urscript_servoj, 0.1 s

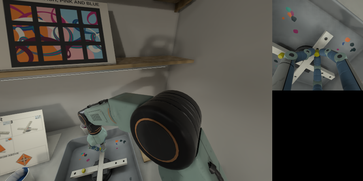R joints -33 20 92 -8 58 128, 420 274 83, 0 -1 -100, -1 -100 1, 11, tips 0 -16 146, 10 7 147, -11 5 146. Torso joints 154. Base. Camera 69 181 613, 84 -28 -47, -32 -95 0
servoj([-0.5821, 0.3558, 1.6070, -0.1345, 1.0171, 2.2257])
rq_move(236)
set_thumb([0.000, -0.016, 0.146])
set_index([0.010, 0.007, 0.147])
set_middle([-0.011, 0.005, 0.146])
set_torso([0.154])
set_base([0.000, 0.000, 0.0000])

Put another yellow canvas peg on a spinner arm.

servoj([-0.5805, 0.3640, 1.6155, -0.1362, 0.9999, 2.2274])
rq_move(254)
set_thumb([0.000, -0.009, 0.142])
set_index([0.000, 0.001, 0.142])
set_middle([0.000, 0.000, 0.140])
